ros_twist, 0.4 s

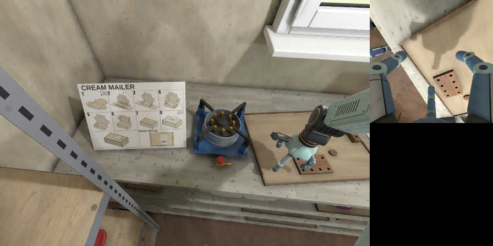R 442 -40 910, 0 0 -100, 82 -57 0, 109, tips 0 -63 147, 54 31 147, -54 31 147. Base. Camera 40 234 1545, 56 20 -81, 33 -94 0

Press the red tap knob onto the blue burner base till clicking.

twist: {linear: {x: 0.027, y: -0.018, z: -0.023}, angular: {x: -0.01, y: 0.00, z: -0.09}}
gripper: {position: 0.110}
thumb: {thumb_x: 0.000, thumb_y: 0.000, thumb_z: 0.000}
index: {index_x: 0.000, index_y: 0.000, index_z: 0.000}
middle: {middle_x: 0.000, middle_y: 0.000, middle_z: 0.000}
cmd_vel: {linear: {x: 0.000, y: 0.000}, angular: {z: 0.000}}
